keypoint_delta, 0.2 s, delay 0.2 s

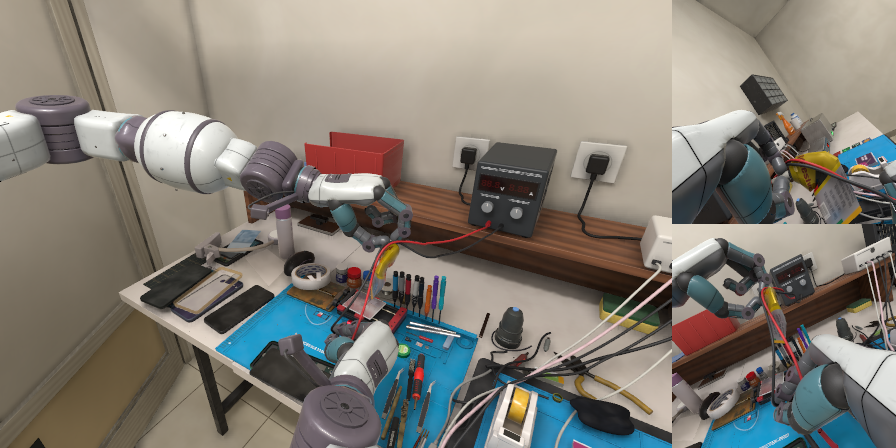R -3 451 445, -38 53 76, 87 -7 49, 0, tips 20 47 154, 32 60 154, 6 60 153. L 93 312 518, 60 78 -16, -75 62 22, 0, tips 24 -45 133, 27 -68 135, 9 -55 79. Camera 560, -1 47 88, 100 2 0

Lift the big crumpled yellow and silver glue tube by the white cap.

R506456488482507481488510487t504523492i497487495m500497498 L500500500496503501503497499t502491495i502509495m500500500
